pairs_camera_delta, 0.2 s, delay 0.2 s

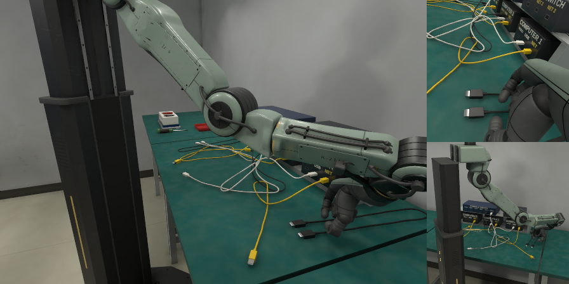R 270 199 581, -32 88 34, 27 -26 93, 15, tips 22 32 128, 23 81 131, 8 52 89, -13 48 80. Base. Camera 1211, -2 -95 -30

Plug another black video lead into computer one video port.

position x=-9 y=+7 z=+7 rotation rx=+0.5 ry=-0.5 rz=+0.0 grip=+1 thumb thumb_x=+0 thumb_y=+0 thumb_z=+0 index index_x=+0 index_y=+0 index_z=+0 middle middle_x=+0 middle_y=+0 middle_z=+0 ring ring_x=+0 ring_y=+0 ring_z=+0
